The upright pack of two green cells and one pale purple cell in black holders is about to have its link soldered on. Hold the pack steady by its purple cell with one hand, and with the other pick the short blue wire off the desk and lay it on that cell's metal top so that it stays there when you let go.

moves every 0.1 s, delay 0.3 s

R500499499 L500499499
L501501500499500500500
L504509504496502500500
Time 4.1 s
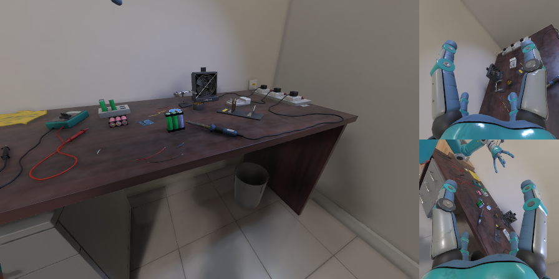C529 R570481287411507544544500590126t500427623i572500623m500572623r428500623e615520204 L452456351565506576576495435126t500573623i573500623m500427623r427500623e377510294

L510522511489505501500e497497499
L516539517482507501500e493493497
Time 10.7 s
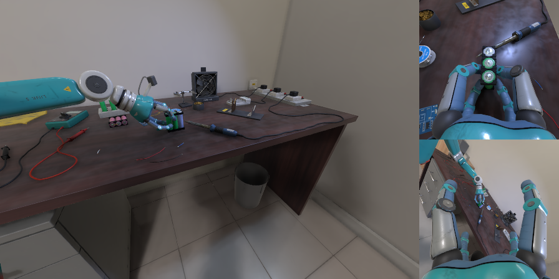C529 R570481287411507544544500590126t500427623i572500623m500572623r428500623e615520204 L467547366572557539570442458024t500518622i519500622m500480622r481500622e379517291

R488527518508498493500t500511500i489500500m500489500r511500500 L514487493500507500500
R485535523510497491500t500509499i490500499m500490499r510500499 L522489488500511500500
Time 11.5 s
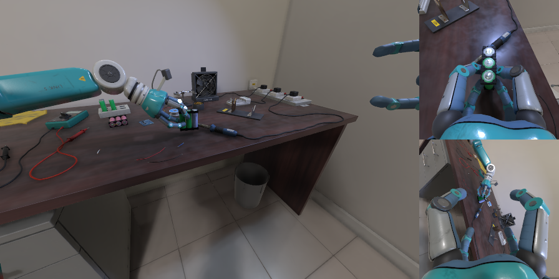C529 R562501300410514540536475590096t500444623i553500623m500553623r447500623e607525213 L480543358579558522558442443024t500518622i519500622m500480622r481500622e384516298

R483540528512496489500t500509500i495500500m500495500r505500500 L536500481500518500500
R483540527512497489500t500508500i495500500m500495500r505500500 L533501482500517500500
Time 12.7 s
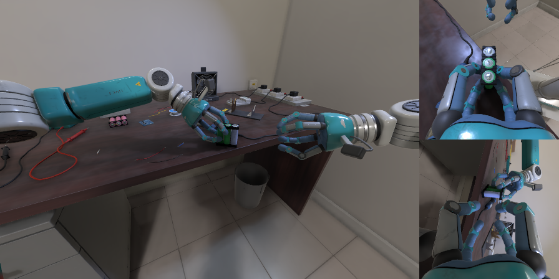C529 R545542328413531538508433574044t500469622i526500622m500526622r474500622e586524235 L510547342580557482524442422024t500518622i519500622m500480622r481500622e407522310

R500498499
R500497499
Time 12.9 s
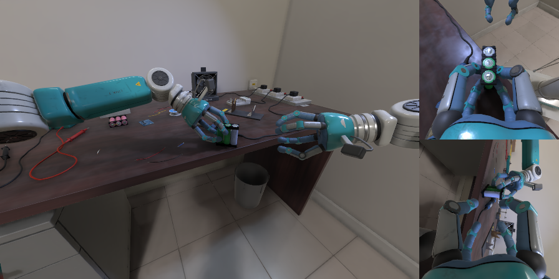C529 R545542328413531538508433574053t500466623i532500623m500532623r468500623e586524235 L510547342580557482524442422024t500518622i519500622m500480622r481500622e407522310

hold
hold
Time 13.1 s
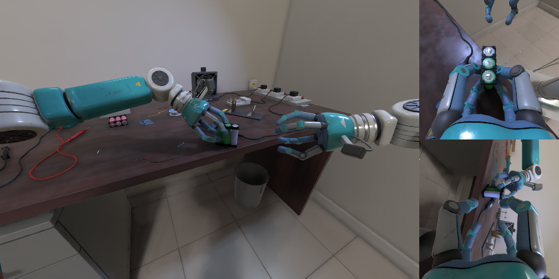C529 R545542328413531538508433574054t500466623i533500623m500533623r467500623e586524235 L510547342580557482524442422024t500518622i519500622m500480622r481500622e407522310

hold
Lt500496499i494499498m500506498r506499498
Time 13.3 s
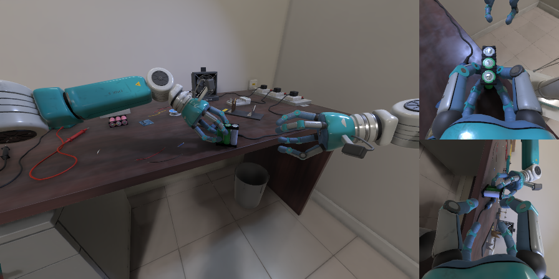C529 R545542328413531538508433574054t500466623i533500623m500533623r467500623e586524235 L510547342580557482524442422024t500518622i519500622m500480622r481500622e407522310

Lt500499500i499500500m500501500r501500500
Lt500501500i501500500m500499500r499500500
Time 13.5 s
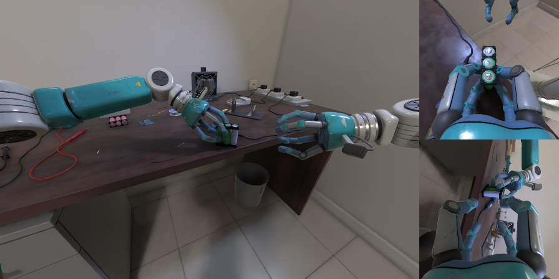C529 R545542328413531538508433574054t500466623i533500623m500533623r467500623e586524235 L510547342580557482524442422024t500518622i519500622m500480622r481500622e407522310

Lt500503500i503500500m500497500r497500500
L500500500t500504499i504500499m500496499r496500499
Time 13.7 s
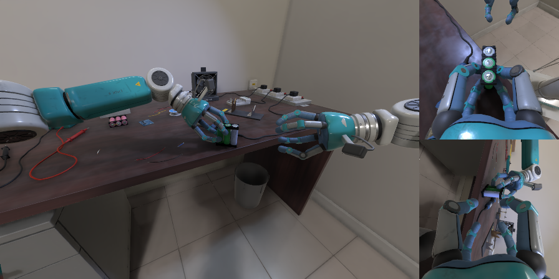C529 R545542328413531538508433574054t500466623i533500623m500533623r467500623e586524235 L510547342580557482524442422025t500518623i519500623m500480623r481500623e407522310

Lt500508500i508500500m500492500r492500500
Lt500508500m500492500r492500500
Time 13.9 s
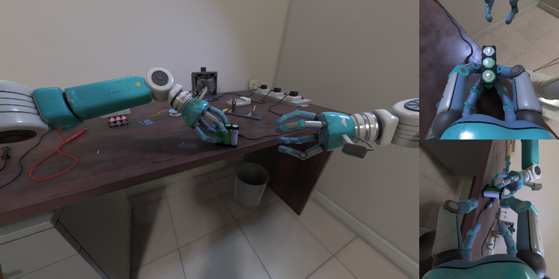C529 R545542328413531538508433574054t500466623i533500623m500533623r467500623e586524235 L510547342580557482524442422027t500519623i520500623m500479623r480500623e407522310

Lm500496501r495500501
L500498499t500502500
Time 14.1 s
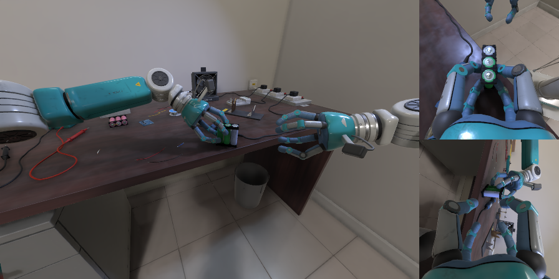C529 R545542328413531538508433574054t500466623i533500623m500533623r467500623e586524235 L510548342580558482524442422032t500522623i522500622m500477622r478500622e407522310

hold
L497495500t500504500i504500500m500496500r496500500
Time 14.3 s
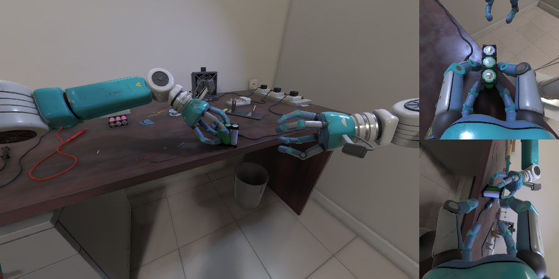C529 R545542328413531538508433574054t500466623i533500623m500533623r467500623e586524235 L510548342580558482524442422042t500527623i527500623m500472623r473500623e407522310

L493489501
L490484502499499501500
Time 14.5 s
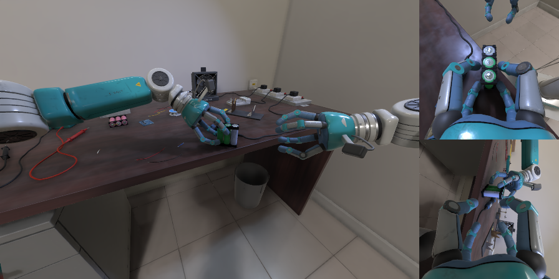C529 R545542328413531538508433574054t500466623i533500623m500533623r467500623e586524235 L510548342580558482524442422044t500529623i528500623m500471623r471500623e407522310

L489481502499496504500i502500500r498500500e491491502
L489481502498492508500
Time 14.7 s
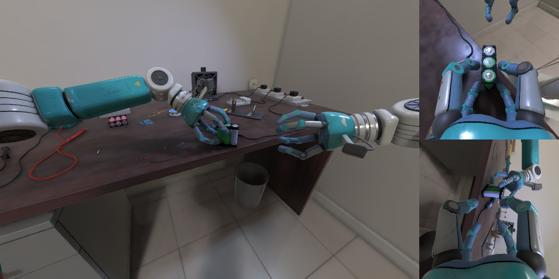C529 R545542328413531538508433574054t500466623i533500623m500533623r467500623e586524235 L509547342580558482524442422047t500530623i530500623m500470623r470500623e407522310

L489483501497489511500
L489484501496487513500
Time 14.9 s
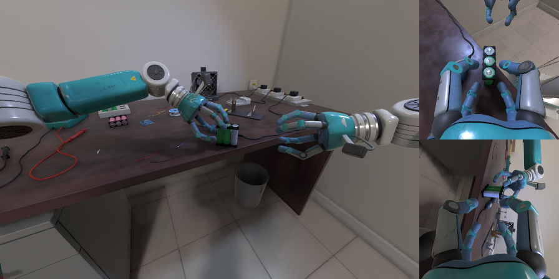C529 R545542328413531538508433574054t500466623i533500623m500533623r467500623e586524235 L507543343579559483526442423051t500532623i532500623m500468623r468500623e405520311

L489484501496486514500
L488486500496487514500
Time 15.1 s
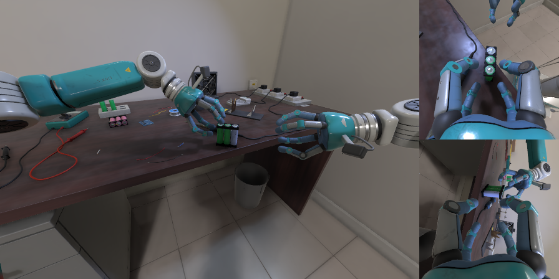C529 R545542328413531538508433574054t500466623i533500623m500533623r467500623e586524235 L504540343576564487535443426052t500532623i532500623m500467623r468500623e403518312

L487488499496487513500
L486491498496486513500
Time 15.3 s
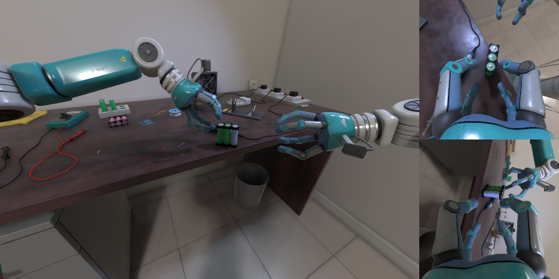C529 R545542328413531538508433574054t500466623i533500623m500533623r467500623e586524235 L502537343570571492548445432052t500532623i533500623m500467623r467500623e401514314

L484493497496486514500
L484496497496487514500
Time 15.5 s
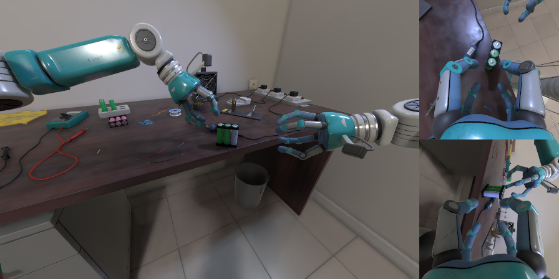C529 R545542328413531538508433574054t500466623i533500623m500533623r467500623e586524235 L500535344565576496557448437052t500532623i533500623m500467623r467500623e401509316

L484499497496487513500
R495500501 L484501496496487513500
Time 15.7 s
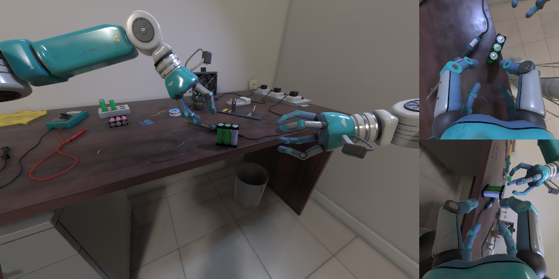C529 R545542328413531538508433574054t500466623i533500623m500533623r467500623e586524235 L496533343555583500571453447052t500532623i533500623m500467623r467500623e400506318

R486502505 L485503496496487514500
R476504510 L486506497496487514500
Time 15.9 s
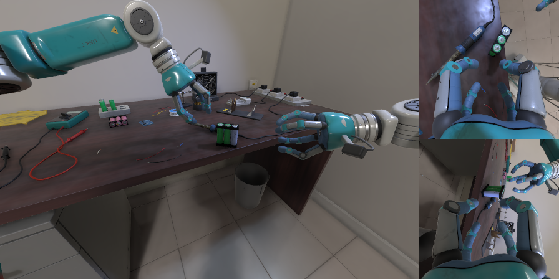C529 R545542328413531538508433574054t500466623i533500623m500533623r467500623e586524235 L492533343546589503580460455052t500532623i533500623m500467623r467500623e400502319

R467507514 L487507497496486514500
R467508514 L487508497496486513500
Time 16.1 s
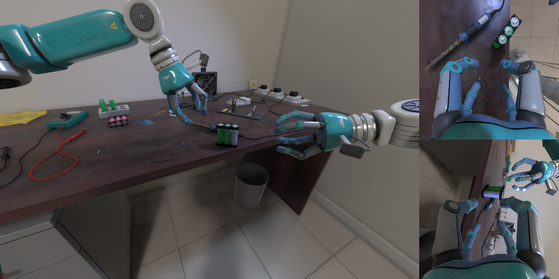C529 R544542328413531538508433574054t500466623i533500623m500533623r467500623e586524235 L488534342537593504587467465052t500532623i533500623m500467623r467500623e400500320

R474505510 L487508497496487513500
R484503506 L488508497496488513500
